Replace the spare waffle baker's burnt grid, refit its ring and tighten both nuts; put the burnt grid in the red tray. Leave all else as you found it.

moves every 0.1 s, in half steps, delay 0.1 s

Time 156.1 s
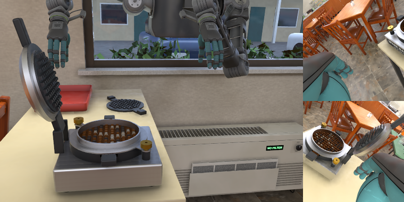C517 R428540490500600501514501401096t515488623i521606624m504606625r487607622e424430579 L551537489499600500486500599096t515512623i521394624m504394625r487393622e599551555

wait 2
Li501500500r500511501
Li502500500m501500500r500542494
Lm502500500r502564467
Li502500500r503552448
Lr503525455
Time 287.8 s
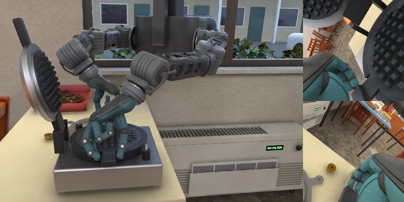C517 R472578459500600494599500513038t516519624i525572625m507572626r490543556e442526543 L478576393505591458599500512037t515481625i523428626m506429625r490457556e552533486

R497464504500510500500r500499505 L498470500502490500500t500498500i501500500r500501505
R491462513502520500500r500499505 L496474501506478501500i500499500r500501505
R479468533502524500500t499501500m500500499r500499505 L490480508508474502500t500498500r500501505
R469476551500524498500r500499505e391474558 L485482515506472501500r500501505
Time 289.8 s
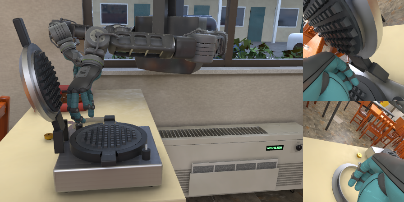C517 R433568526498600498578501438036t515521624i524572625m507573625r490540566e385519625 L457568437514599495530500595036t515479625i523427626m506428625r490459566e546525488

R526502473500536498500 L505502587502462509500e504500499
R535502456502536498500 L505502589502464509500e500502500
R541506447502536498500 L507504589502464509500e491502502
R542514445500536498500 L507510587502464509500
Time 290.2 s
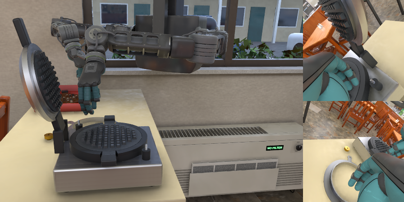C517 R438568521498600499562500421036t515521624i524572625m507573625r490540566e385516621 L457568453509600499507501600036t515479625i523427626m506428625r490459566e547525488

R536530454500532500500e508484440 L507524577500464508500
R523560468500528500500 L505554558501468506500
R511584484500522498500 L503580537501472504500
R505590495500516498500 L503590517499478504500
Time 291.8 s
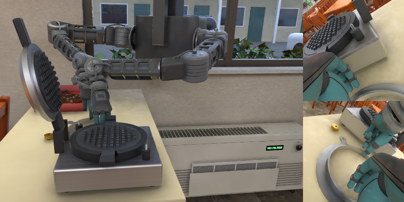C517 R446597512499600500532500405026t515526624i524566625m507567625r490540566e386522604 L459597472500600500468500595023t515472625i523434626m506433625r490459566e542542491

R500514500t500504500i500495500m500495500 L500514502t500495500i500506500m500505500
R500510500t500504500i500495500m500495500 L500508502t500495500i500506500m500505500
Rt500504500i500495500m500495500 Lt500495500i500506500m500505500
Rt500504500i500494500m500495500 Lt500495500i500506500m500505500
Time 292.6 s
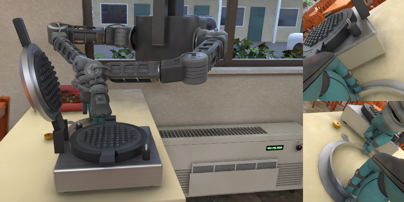C517 R446600512499600500532500405005t515535624i524555626m507556625r490540566e386523604 L458599472500600500468500595001t515462625i524447627m506445625r490459566e542543492

Rt500505500i499499499m500495500 Lt501488496i498508497m499504498r500500499
Rt500505500i499500499m499500500 Lt502476490i497512495m499508495r500500497
Rt500505498i499495499m499497498 Lt504466483i496515493m499511492
Rt502516493i498490497m499491495r500500498 L500500500t504466483i496514493m499509494r500500497
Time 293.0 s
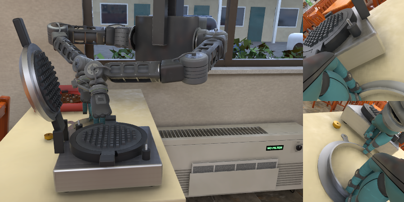C517 R446600512499600500532500405001t515538625i524554626m506554626r490540566e386523604 L458599472500600500468500595000t515461625i525450626m506449624r490459564e542543492

R500500500498500498500t503526487i496484494m499486492r500500497 Lt504465483i495515493m499510495r500500497
Rt504529486i496484493m499485492 Lt503466483
R500500500500500500500r500500497 Li494515493r500500497
Rr500500497
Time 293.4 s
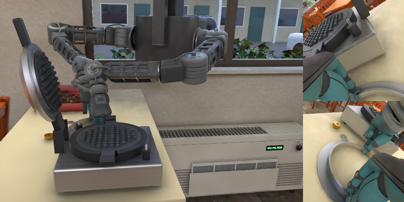C517 R446600512500600500532500405000t516539624i527550625m503552625r490541563e386523604 L458599472500600500468500595000t513461625i520450625m507450624r490459561e542543492

Rt502530485 Lt507466483m498509495r500499497
R500496502r500500497 L500496498
R500488502 L500490498t505465483i494513494r500499498
R500470500 L500470498500500500500
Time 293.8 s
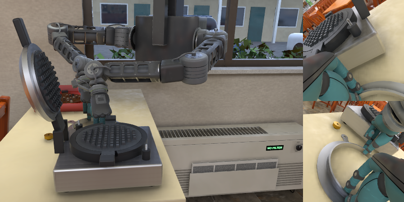C517 R446599512500600500532500405000t517538624i527550625m502551625r490541559e386523604 L458599472500600500468500595000t514461625i524451625m507450624r490458558e542543492

R498444498i492485493m503486492r500501498 L499442496r500499498e499470494
R500420492e502464509 L496418489t509465483i501516493e497454493
R498402481500502500500e504458501 L494404478500504500500e500448492
R502400462500504500500t501529485i495484492m499487492r500501498e510458480 L496402458500506500500
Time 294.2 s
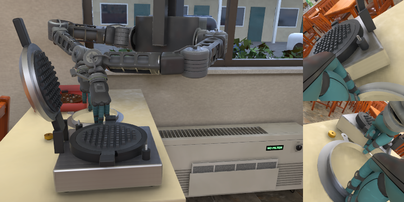C517 R446587511500600500532500405000t516539624i524551625m506552625r490541557e386519606 L458586471500600500468500595000t513461625i522450626m507450624r490457556e541538491

R508416438500508500500e518460453 L499412434500508500500t505465483i495515494
R522436421500510500500t501529486m498488493r500501499 L509434416500508500500
R537458409500510500500 L523456405500508500500
R551476406500508500500i497485493m496489495 L541476400500508500500
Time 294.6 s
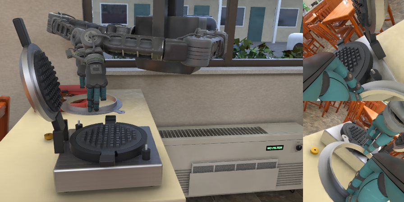C517 R450570495500600500526500403000t516539624i522551625m509551625r490543556e392510592 L459569454500600500474500596000t516461625i527451625m507450624r490457556e544527489

R560488406500506500500e553484400 L550488402500508500500
R564496407500506500500e560488404 L554494403500508500500
R564500407498506500500m501487492e566496407 L554496403498508502500
R560502406498506500500t499530485i491484492m502486491e571504412 L552500402498506502500
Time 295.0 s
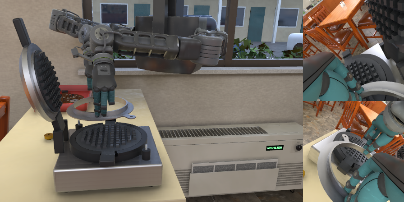C517 R461568477500600500522500402000t518539624i528550625m503551625r490543556e401507576 L469567436500600501478499598000t516461625i527451625m507450624r490457556e550526487

R554504403e573512419 L547502399500506500500t505464482m498508496
R540508404500504500500e574520427 L534504401
R522508411e567524440 L519504408
R507508424t498529486i493483492m501487492e556524454 L506508422498502502500
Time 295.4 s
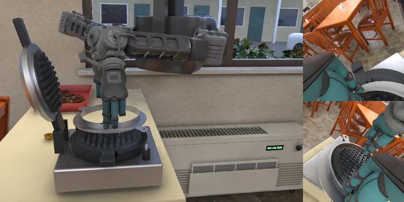C517 R472569454500600501518500402000t518539624i526551625m504551625r490543556e420511556 L477568413501600502481499598000t515461625i527451625m505450624r490457556e550526487

R497508442 L500508441t506464482i492515493
R495508462 L500504461
R495506483
hold
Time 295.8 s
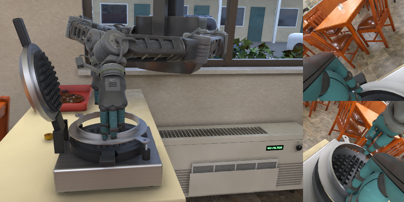C517 R472570446500600500518500402000t515539624i522551625m504552625r490543556e427514550 L477569404500600501482499598000t515460625i524449626m505449624r490457556e541525490

L500500498
hold
hold
L502498500
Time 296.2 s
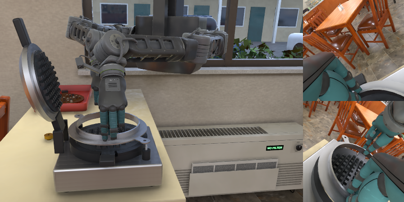C517 R472570446500600500518500402000t515539624i522551625m504552625r490543556e426514551 L477569404500600500482499598000t515460625i524449626m505449624r490457556e541525490

R498500502500496502500t500528486i498484492 L506500501500496500500
R496504501 L506502501500494500500
R496508501500498500500 L504506501i495518491
R496512501 L500510500
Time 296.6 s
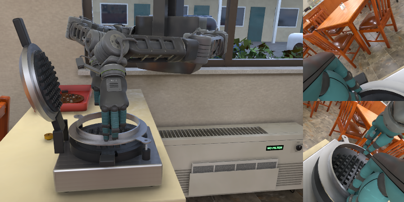C517 R472571446500600500520500402000t513539624i520551625m504552625r490543556e426515551 L478570404500600500480500598000t515460625i524449626m505449624r490457556e542526490

R498512500 L500512498
R500512500 L500510498
R498512500 L500510498
R498514500 L500510500
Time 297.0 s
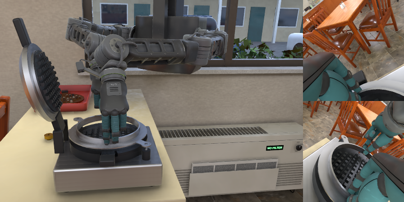C517 R472573446500600500520500402000t513540624i520551625m504552625r490543556e426516551 L478572404500600500480500598000t515460625i523449626m505449624r490457556e542527490

R498514502t500528487 L500510500
R498512502 L500510500
R498512502 L500512500
R498518502 L502514500
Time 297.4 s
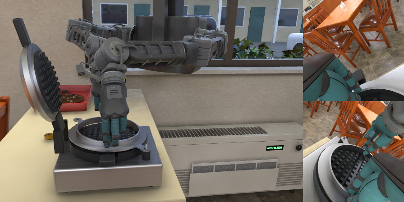C517 R472575445500600499520499402000t513539624i520551625m505552625r490543556e426517551 L478574404500600500480500598000t514459625i523449626m505449625r490457556e542528490

R500500502 L500498502
L502498502
L500500500
hold
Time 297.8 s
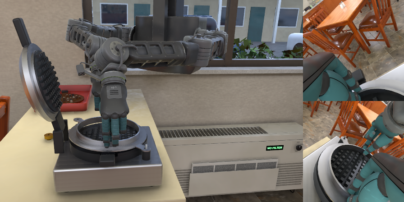C517 R472575446500600500520500402000t513539624i520551625m505552625r490543556e426517550 L478574405500600500480500598000t514459625i523449626m504448625r490457556e542528490

hold
hold
R498502502 L502500500
L504502499
R500504502500498498500
